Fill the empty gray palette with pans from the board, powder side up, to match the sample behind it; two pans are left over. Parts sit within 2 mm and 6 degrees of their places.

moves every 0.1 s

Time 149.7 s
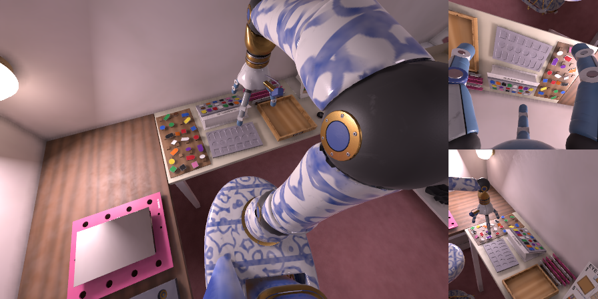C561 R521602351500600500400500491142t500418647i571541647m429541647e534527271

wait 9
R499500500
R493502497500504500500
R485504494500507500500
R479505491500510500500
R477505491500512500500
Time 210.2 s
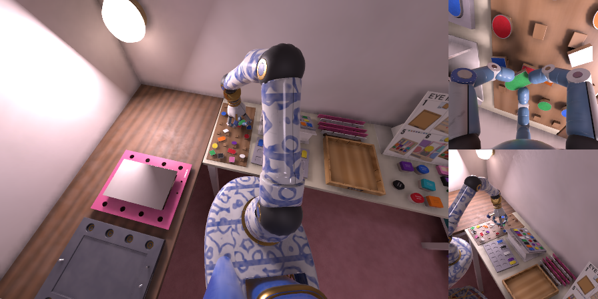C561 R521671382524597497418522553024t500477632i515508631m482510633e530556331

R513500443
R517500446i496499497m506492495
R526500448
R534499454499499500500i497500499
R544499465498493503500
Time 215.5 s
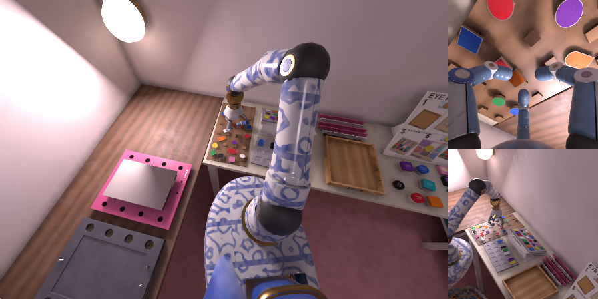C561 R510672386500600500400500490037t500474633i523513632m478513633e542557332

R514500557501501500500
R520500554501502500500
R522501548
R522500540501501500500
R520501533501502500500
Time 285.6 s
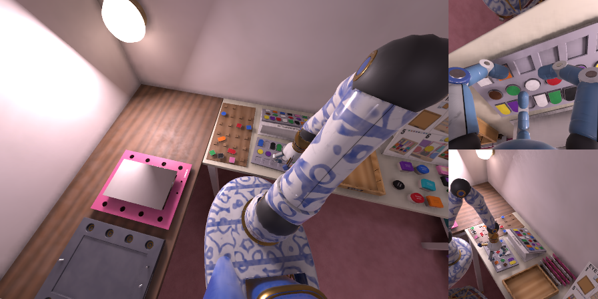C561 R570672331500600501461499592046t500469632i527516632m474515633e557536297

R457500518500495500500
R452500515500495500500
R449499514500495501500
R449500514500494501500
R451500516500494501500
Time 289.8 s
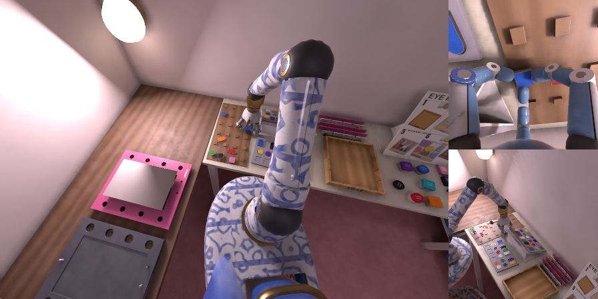C561 R532677381500600500440500580026t500477632i518511632m484509632e542553328

R500499500t500504498i495496497m505497498
R500494500
R500489499
R498489494500501500500
R495493487500502500500
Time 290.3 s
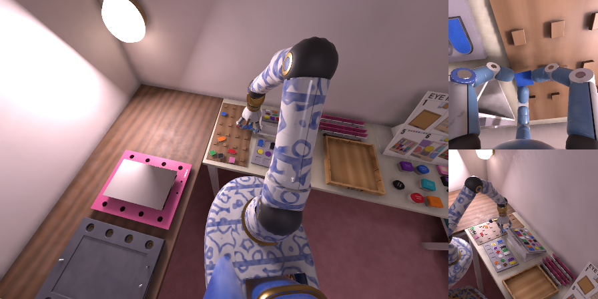C561 R532673380500600501441499581026t500477632i518511633m484509633e541550326

R492496480500502500500
R490498471500502500500
R491499462500502500500
R494500455499502500500
R502500451499502501500
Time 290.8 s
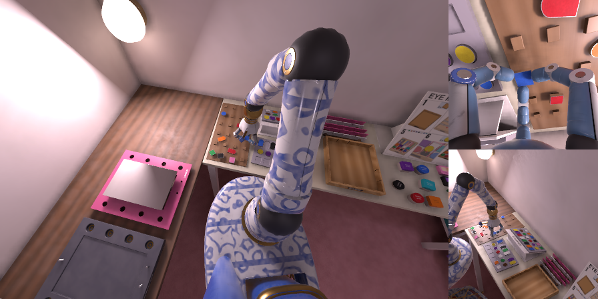C561 R528672360500600501444499583026t500477632i518511633m484509633e538543317

R513500451499502501500t500505498i494494496m505496497
R525500456499502500500i495495496m505497497
R535500462499502500500i494494496
R542500468500502500500i495495496
R546500474500503500500i496495497m504497498
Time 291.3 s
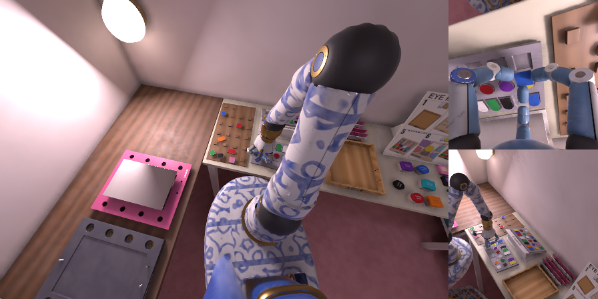C561 R545672339499600502448498585026t500476633i519510633m485509633e544536304

R548500477499503499500t500506497i495495496m505497497
R547501479499502499500i494494496m505496497
R540503483499502500500t500507496i493494495m506496496
R534504486499502500500
R525504490500502499500t500506497i495495496m505496497
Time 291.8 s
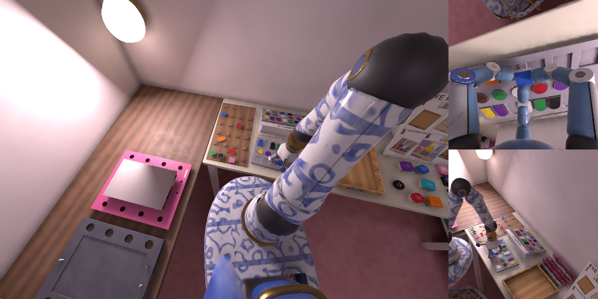C561 R567674329499600501451499587025t500476633i519510633m485509633e556536299

R516503493t500505497i496495497m503497498
R508501496
hold
hold
hold
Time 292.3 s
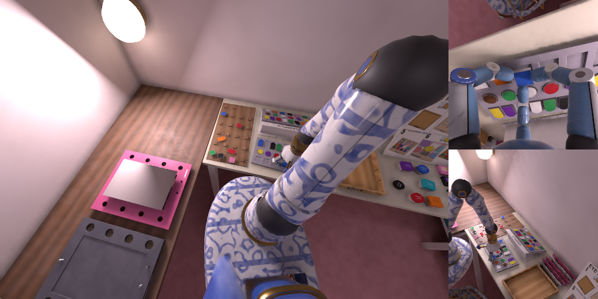C561 R570674328500600501452499588026t500476633i519510633m485508633e558536298

R500503500
R500507501
R500508501
R500506500
R500504500
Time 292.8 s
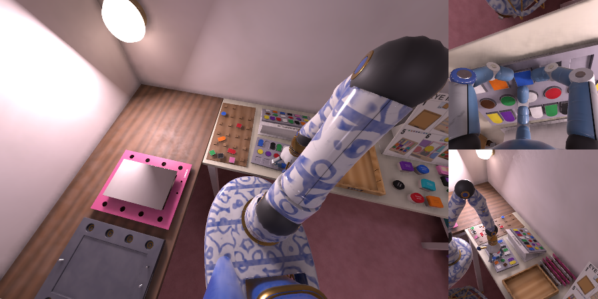C561 R570677328500600501452499588026t500476633i519510633m485508633e560538301

R500501500
hold
Rm502497498
Rt500504498i497496498m502498499
Rt500501499i499499499m501499499
R500499500t500499500i501500500m499500500
Rt500498500i501501500m499501500
R500497500t500498500i502501500m498501500
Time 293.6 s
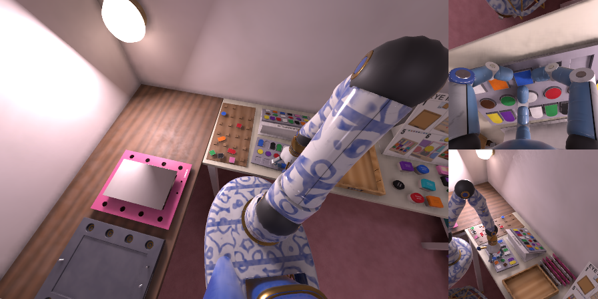C561 R570677328500600501452499588028t500475633i519511633m484509633e560538301

R500494500t500496500i504503500m493505500
R498491500t500499500
R493490501499500500500
R486490503499499500500
R475494504500497500500
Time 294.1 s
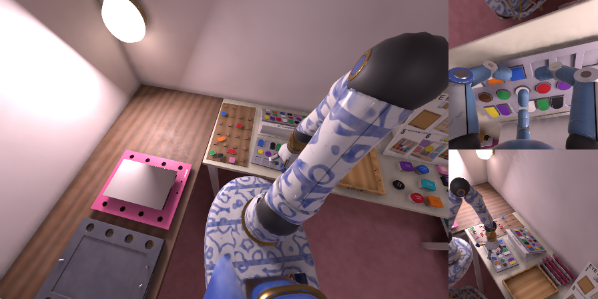C561 R565672329500600501451500587037t500473633i523513633m477513633e556535298

R467497506500497500500
R459499507500497500500
R454500508500497500500
R453500508500496501500
R453500508500496501500
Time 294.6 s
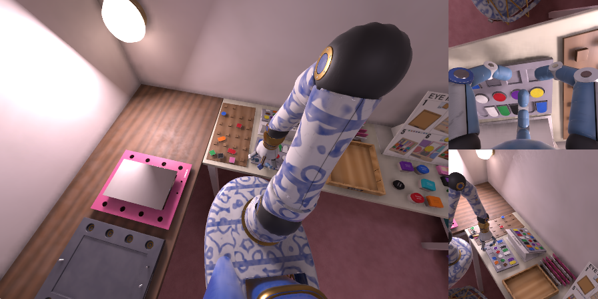C561 R542672333501600500445500584037t500473633i523513633m477513633e544534301

R453500508500497501500
R453500509500497501500
R453500509500497501500
R453501508500497501500
R453500508501497501500
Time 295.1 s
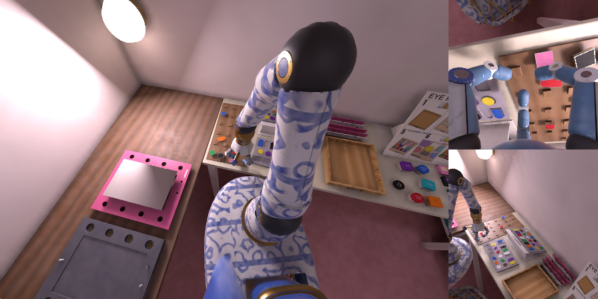C561 R516672337501600500441500580037t500473633i523513633m477513633e531536305

R454500508501497501500
R459500507500496501500
R466500506500496501500
R475499504
R483499503500498501500
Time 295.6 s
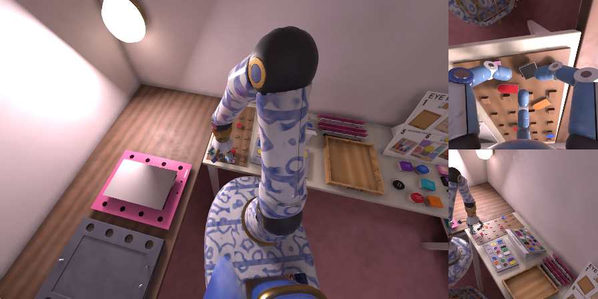C561 R497672340500600501436500577037t500473633i523513633m477513633e521538307

R491500502
hold
hold
hold
hold
R501505499
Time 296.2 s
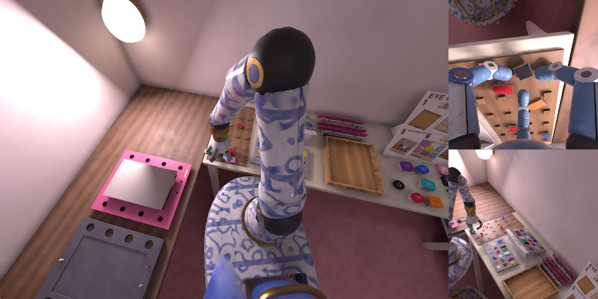C561 R496672341499600501436499576037t500473633i523513633m477513633e521539308

R501511499
R501512500
R500509500
hold
R500501500
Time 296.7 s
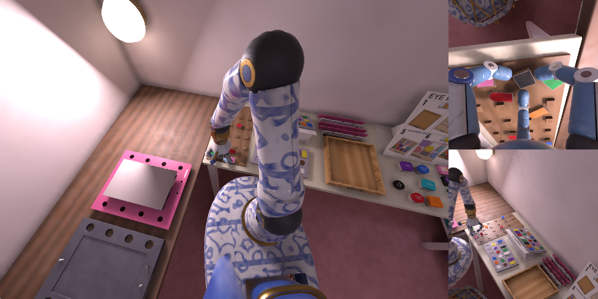C561 R496677340499600500436499576037t500473633i523513633m477513633e519541311

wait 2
Rt500504500i497499500m503498500
Rt500507500i496497500m504497500
Ri496497500m504497500
Ri496497500m505497500
Rt500499499i498499499m502499499
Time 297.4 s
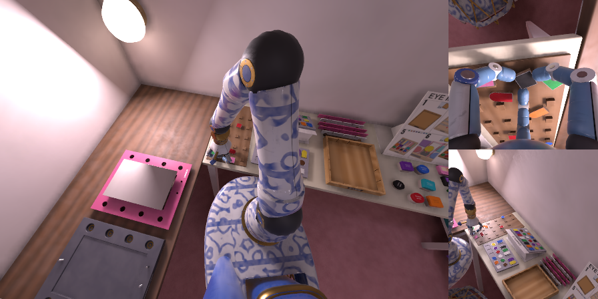C561 R496677341499600500436499576028t500479633i520511633m480511633e519541312

Rt500501498i496498497m504497497
Rt500504497i493496495m507496495
Rt500505497
hold
Ri495497497
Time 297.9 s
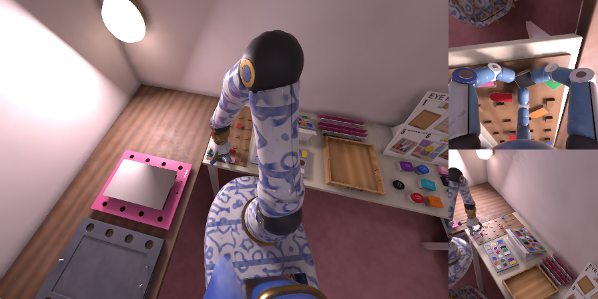C561 R496677341499600500436499576027t500478632i518510632m481511632e519541312

Rm506496496
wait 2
R500493500
R501488500
R507488499500502500500
R513492497500504500500
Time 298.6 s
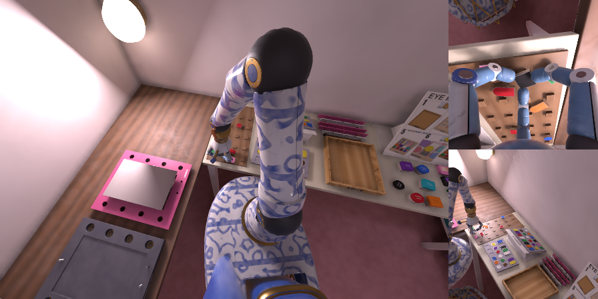C561 R497673340499600501436499577027t500478632i518510632m482511632e521539309

R521496496500506500500
R529498495500507500500
R539499494500507499500
R546500493500507499500
R550500492500507500500
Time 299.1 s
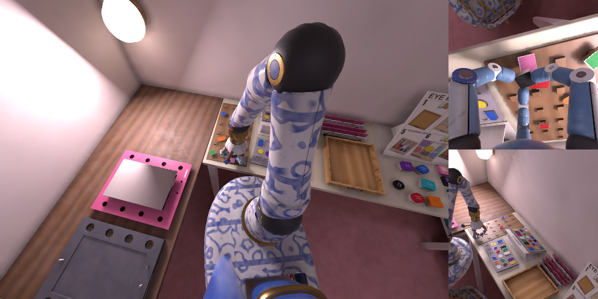C561 R515672338500600501446499584027t500478632i518510632m482511632e529536305

R550500491499508500500i495496498m505495496
R550500491499508499500
R549500492500507499500
R550500492500507499500
R549501492500508499500
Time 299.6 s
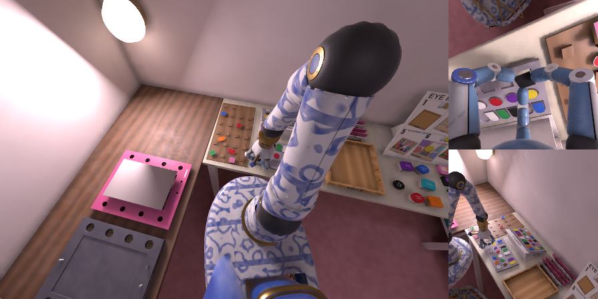C561 R542672333499600501459499591027t500478632i518510632m481510632e543534301

R543503493500508499500
R535505494500507499500
R526505496500506499500
R517503497500505499500
R508501499
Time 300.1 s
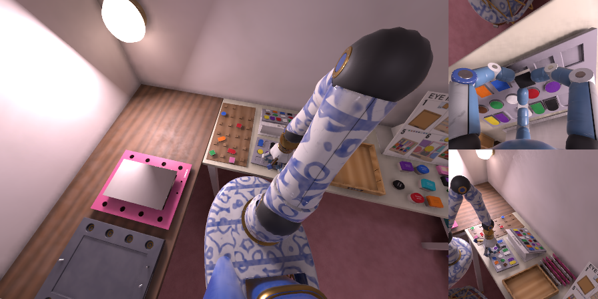C561 R559675330500600501470499596027t500478632i518510632m481510632e552536301

hold
R500500500
R500500500
hold
R500503500499499500500
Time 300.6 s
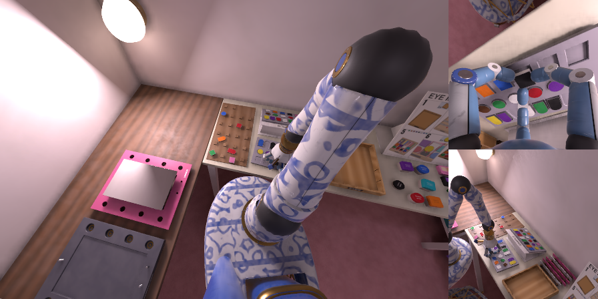C561 R560675330500600501471499596027t500478632i518510632m481510632e552536301

R500507500499497500500
R500507501i496496497m505495496
R500505500
R500503500
Rt500504498i498497498m504496497
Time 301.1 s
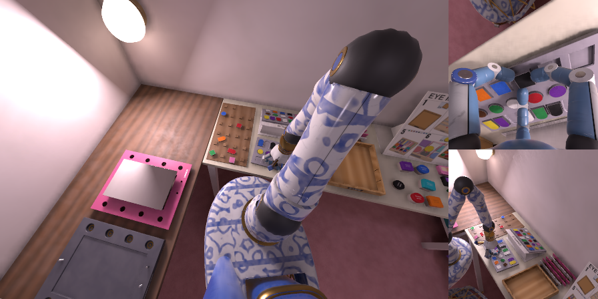C561 R560678330500600500469500595027t500478632i518510632m481510632e553538305

hold
Ri499498499m503497498
Rt500503499
Rt500501500i499499500m501499500
R500499500t500499500i500501500m499500500
R500498500t500498500i501501500m499501500
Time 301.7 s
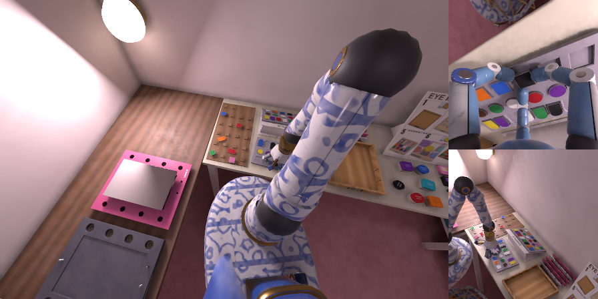C561 R560677330500600500469500595028t500477632i519510632m481510632e552538305

R500497500t500498500i502501500m498501500
R500495499t500497500i504502500m497502500
R499491500500499500500m497502500
R494489501500496500500m498502500
R486490503500492500500i501501500
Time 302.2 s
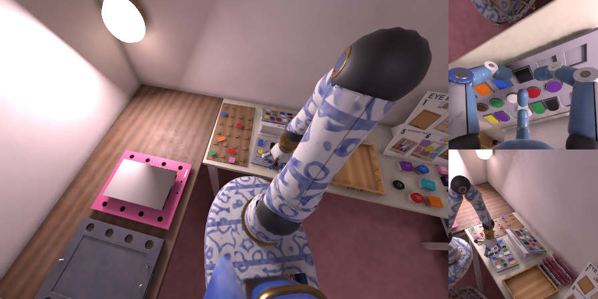C561 R559674330500600500466500594035t500474632i522512632m477512632e551535301

R476494505500488500500e492496495
R467497507500485500500
R459499508500484501500
R453500509500483501500
R453500509500483500500
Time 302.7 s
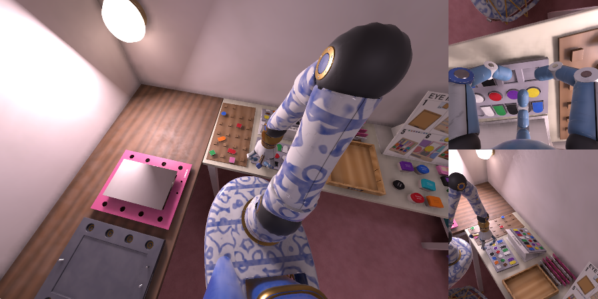C561 R540672334500600500442500581036t500474632i523513632m477513632e543535302

R452500510500484500500
R452500510500484501500
R453500509500484501500
R453500509500484501500
R452500509500484501500
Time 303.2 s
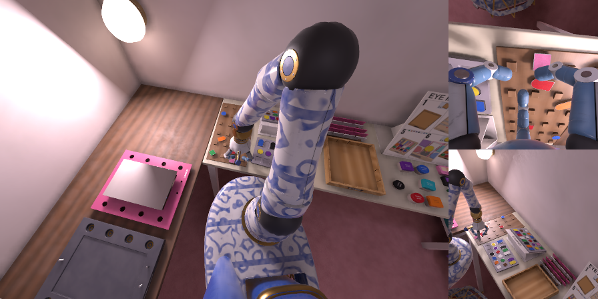C561 R514672339501600500420500560036t500474632i523513632m477513632e532537307

R452500509500484501500
R454500509500484501500
R459500508500483501500
R465500507500484501500
R475499505501487501500
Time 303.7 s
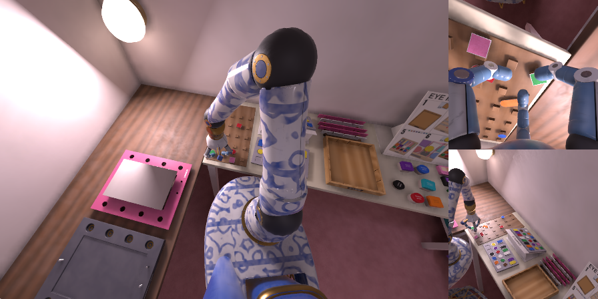C561 R491672343500600500405500533036t500474632i523513632m477513632e523541313

R483499503501490501500
R492500502500494500500
R498500501500498500500
hold
hold
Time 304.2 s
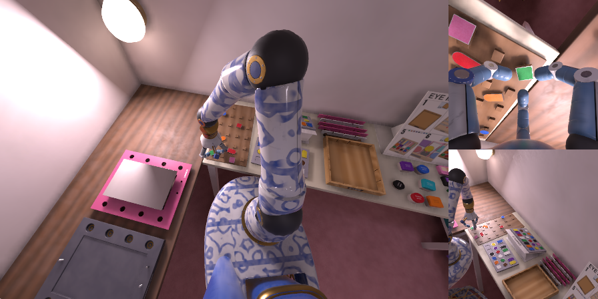C561 R486672344500600500403500523036t500474632i523513632m477513632e521542314

hold
R500506500
R499511500500501500500
R499512500
R500509500
